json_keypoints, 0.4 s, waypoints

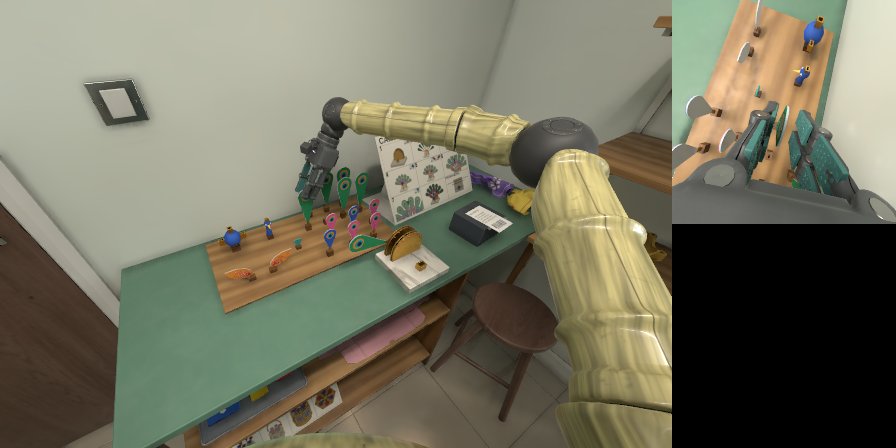R 836 85 162, -22 40 -89, 87 49 1, 26. Base. Head 0 39. Camera 136 -1 596, 78 0 -63, 0 -100 0
{"arm": {"points": [862.6, 36.7, 268.6, 815.9, 73.8, 162.0, 855.8, 96.5, 162.3]}, "base": [0.0, 0.0, 0.000], "head": [-0.002, 0.679]}

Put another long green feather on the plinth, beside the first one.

{"arm": {"points": [861.9, 36.6, 266.5, 826.5, 80.1, 160.0, 843.9, 90.0, 160.1]}}
